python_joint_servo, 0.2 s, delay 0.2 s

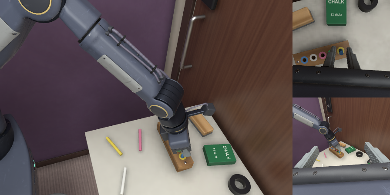R joints 51 0 -1 115 67 86 50, 383 -319 1144, 66 74 -15, 75 -67 1, 110. L joints -28 56 -5 81 -31 32 28, 588 -36 885, 36 -12 -92, -33 -94 0, 25. Torso joints 506. Camera 318 -329 1490, 28 62 -74, 94 -34 7
right.servo_j([0.890, -0.009, -0.017, 2.003, 1.163, 1.501, 0.880])
right.gripper.move(0.110)
left.servo_j([-0.487, 0.975, -0.080, 1.418, -0.540, 0.562, 0.485])
left.gripper.move(0.025)
torso.move(0.506)

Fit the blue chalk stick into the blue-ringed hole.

left.servo_j([-0.487, 0.993, -0.088, 1.421, -0.545, 0.539, 0.492])
left.gripper.move(0.020)
